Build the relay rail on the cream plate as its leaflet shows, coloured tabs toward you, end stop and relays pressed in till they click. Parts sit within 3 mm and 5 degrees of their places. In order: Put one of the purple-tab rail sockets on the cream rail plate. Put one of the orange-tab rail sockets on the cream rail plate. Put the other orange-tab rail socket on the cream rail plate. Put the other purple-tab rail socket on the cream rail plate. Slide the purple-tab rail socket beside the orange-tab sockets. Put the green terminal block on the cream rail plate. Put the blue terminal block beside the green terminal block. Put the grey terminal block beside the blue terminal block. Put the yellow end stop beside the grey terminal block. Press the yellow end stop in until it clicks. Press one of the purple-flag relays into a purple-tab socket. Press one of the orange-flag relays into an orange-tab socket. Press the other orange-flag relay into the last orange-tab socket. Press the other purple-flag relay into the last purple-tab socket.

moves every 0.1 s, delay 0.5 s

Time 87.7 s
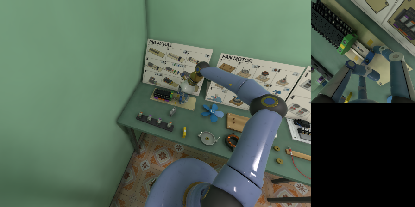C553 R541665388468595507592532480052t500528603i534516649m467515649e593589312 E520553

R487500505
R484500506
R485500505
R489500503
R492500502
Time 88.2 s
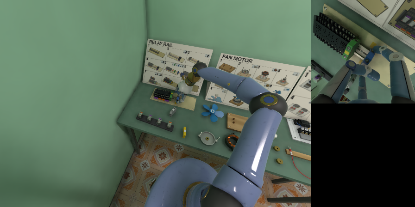C553 R537664389469594510589533469052t500528603i534516649m467515649e591587312 E520553

R494500502
hold
hold
hold
Ri515509500m485509500
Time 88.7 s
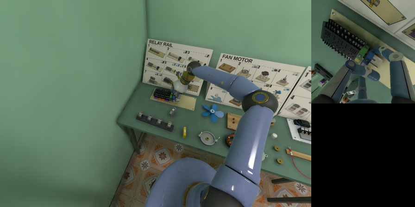C553 R530664392469594510589533469052t500528603i534516649m467515649e587588315 E520553

Ri516510500m484509500
Ri518510500m482510500
Ri506504498m492505498
Ri497500498m501502498
Ri494499498m505500498
Ri495499499
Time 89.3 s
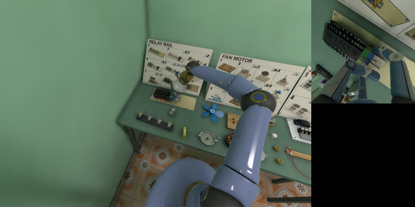C553 R529664392469594511589533469055t500528603i536517649m466516649e586588316 E520553

Rm502500499
Rt500500499i499500500
hold
hold
R500495500
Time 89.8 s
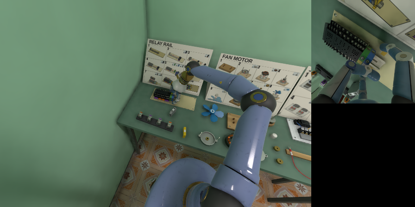C553 R529664392469594511589533469073t500528603i546525647m454525648e586588316 E520553

R500488500t500500501
R500476500
R500468497500501500500
R500470482500506499500
R499478466500512499500
R500488455500516500500
R500496452500517500500
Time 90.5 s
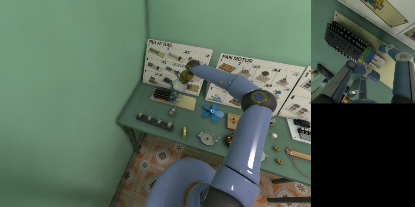C553 R529662392469594511589533469071t500528602i544525647m456525647e585587315 E520553

R500500454499515500500
R499501459499513501500
R500504468499511501500
R500507477499508500500
R500508487499504500500
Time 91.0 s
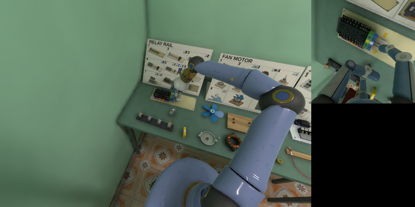C553 R529650380471594516584533456071t500528603i544525647m456525647e590572305 E520553

R500507495
R500504499
hold
hold
hold
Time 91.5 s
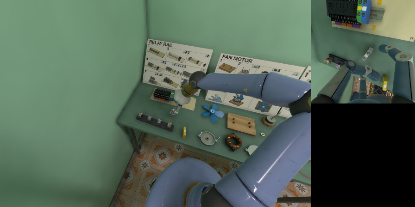C553 R528651362475594522571534439071t500528603i544525647m456525647e590558290 E520553

hold
R499504501
R498510502
R495517503
R494520504
R494519504500499500500
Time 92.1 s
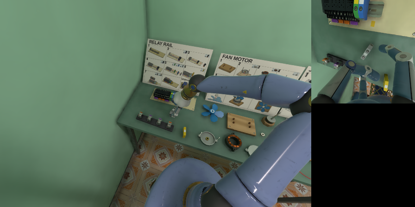C553 R528653360475594522571534438071t500528603i544525647m456525647e590558290 E520553

R496515504
R497511503
R498507501
R499504500
R500501500
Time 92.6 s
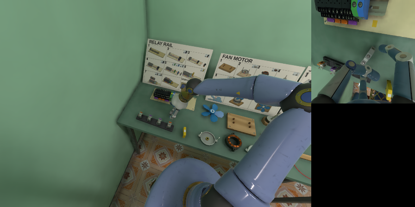C553 R526660362474594522571533438071t500528603i544525647m456525647e588560295 E520553

hold
hold
hold
Ri486492500m514492500
hold
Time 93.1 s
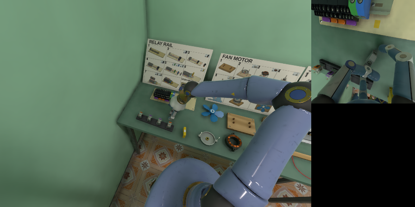C553 R525665363474594522571534439071t500528603i544525647m456525647e587563299 E520553

Ri486493500m513493500
Ri487493499m512493499
Ri486494499m514494499
hold
Ri487498498m514498498
Rm514499498
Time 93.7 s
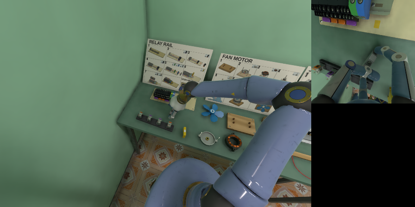C553 R525665363474594522571534438055t500528603i534519647m466519647e587563299 E520553

hold
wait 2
R500495500
R500487500
R502475502500498500500
R505467507500496500500
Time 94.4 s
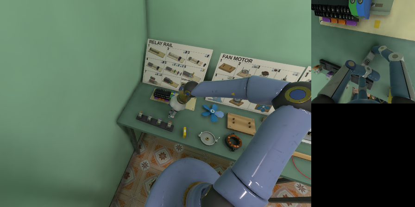C553 R525665363474594522571534438052t500528603i533515649m466516649e587563299 E520553

R512468516500490500500
R519475525500485500500
R524486530499482501500
R524495531499482501500
R524501531500482500500
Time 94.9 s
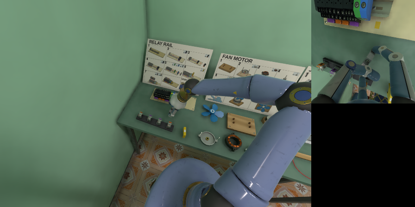C553 R525659363474594521572533439052t500528603i533515649m466516649e588561296 E520553

R523505530501482500500
R520514525500485500500
R516523520500488500500
R509526513501493499500
R504524506501497499500
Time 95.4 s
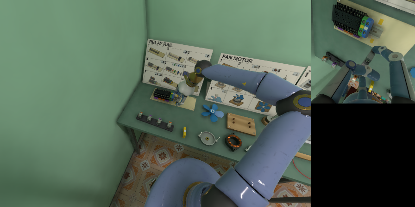C553 R535649375470594514585533459052t500528603i533515649m466516649e595572300 E520553

R501517501
R501511500
hold
R500501500
hold
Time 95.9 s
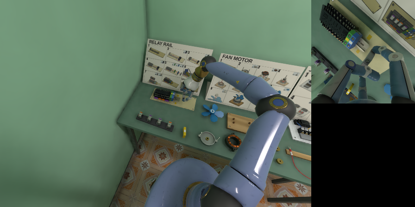C553 R544657387467594505592533481052t500528603i533515649m466516649e595587309 E520553

hold
hold
R498502500
R496504501500501501500
R494505502
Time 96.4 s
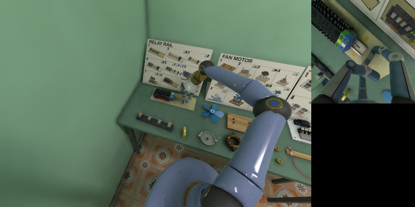C553 R545662387468595506593533481052t500528603i533515649m466516649e595590310 E520553

R493504502
R493502502
R494501502
R495501501
R496501499500501500500
R496501499500505500500
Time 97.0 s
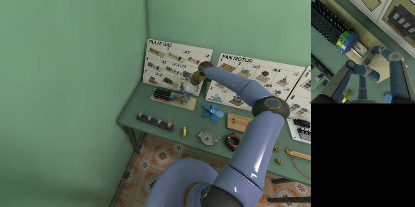C553 R543664388467594506592533481052t500528603i533515649m466516649e595591311 E520553

R496501500500509500500
R494501502500510500500
R492500503500508500500
R490500504501505500500
R489500504
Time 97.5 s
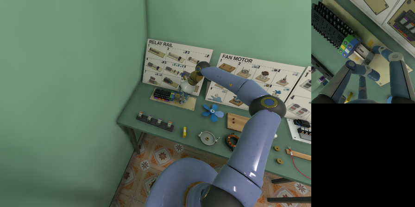C553 R540664388467594506592533479052t500528603i533515649m467516649e593590312 E520553

R488500504
R489500504
R491500503
R494500502500500500500
R496500501
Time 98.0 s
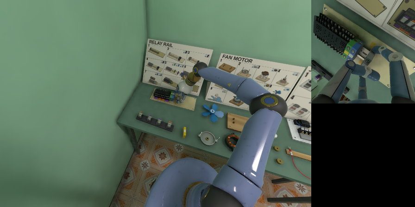C553 R537664390468594511589533468052t500528603i534515649m467516649e592588312 E520553

hold
hold
Ri510506500m489506500
Ri516509500m484509500
Ri517510500m483510500
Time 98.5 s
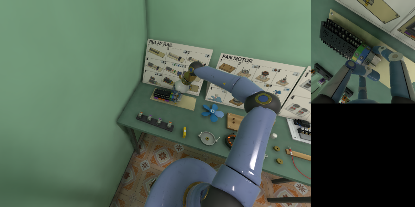C553 R532664391468594511588534468052t500528603i534515649m467516649e588589314 E520553

Ri509507499m491506499
Ri499502498m501501498
Ri495500498m505499498
hold
R500500500i498500499m502500499
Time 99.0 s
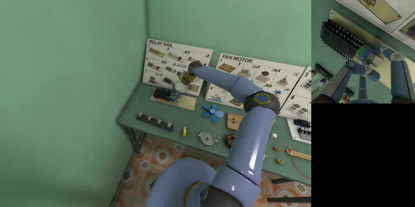C553 R532664391468594511589534468068t500528603i544521649m456523649e588589314 E520553

hold
hold
R500494500
R500487500
R500475499
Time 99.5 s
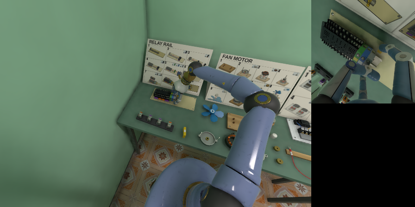C553 R532664391468594511588534468071t500528603i545525647m455525647e588589314 E520553

R501467495500499500500
R504470476500498500500
R507481456499496500500e521472469
R510491442499495499500e525472462
R510496438499495499500
R510499436499494500500
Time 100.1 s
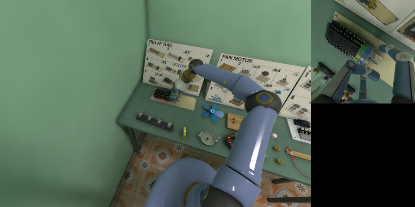C553 R532657391468594511589534468070t500528603i544525647m456525647e588584312 E520553

R510500436499494500500
R510500438498495499500
R509500442498495499500
R508501449498495500500
R506501456499496500500
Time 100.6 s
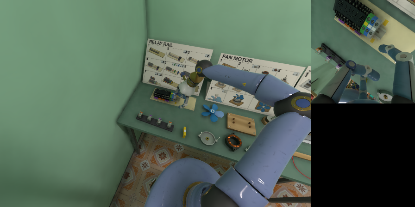C553 R535650369469595510591533473070t500528603i544525647m456525647e598572297 E520553

R505504466499497500500
R504507475499497500500
R502508487
R501507495
R500505498
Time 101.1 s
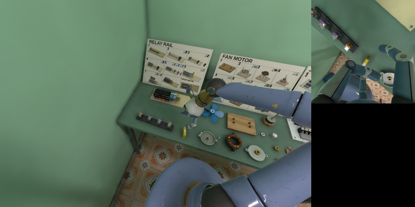C553 R539650338470595507593531482070t500528603i544525647m456525647e607564275 E520553

hold
R500500500
hold
hold
hold
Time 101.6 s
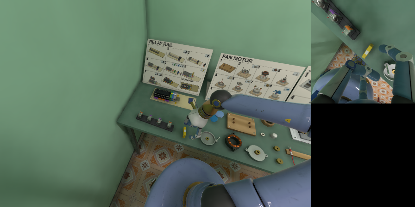C553 R541653327469595505594531485070t500528603i544525647m456525647e609564267 E520553

R499504500
R497509501
R495514502
R494518502500499500500
R495517501
R496514501
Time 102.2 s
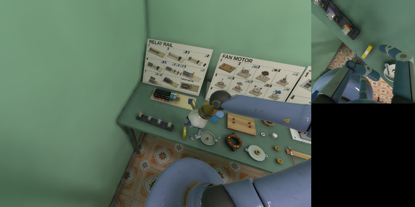C553 R541653327469595505594531485070t500528603i544525647m456525647e609564267 E520553

R497510501
R498507501
hold
hold
hold
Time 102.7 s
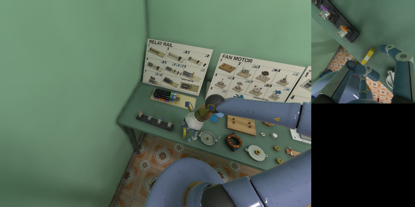C553 R538661328469595504594531486070t500528603i544525647m456525647e609566273 E520553

hold
hold
Ri486493500m514492500
Ri488493501m512493501
Ri488493501m512493501
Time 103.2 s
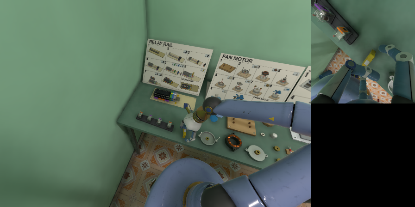C553 R537664328469595505594531486070t500528603i544525647m456525647e608566276 E520553

Ri488493500m512493500
Ri488493499m513493499
Ri486494499m514493498
Ri486496498m513496498
Ri486498497m513498497
Rm513499497
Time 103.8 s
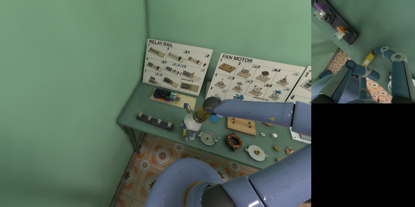C553 R537664328469595505594531486053t500528603i533519648m468519648e608566276 E520553

hold
hold
hold
R499494499
R499487500
R500475503
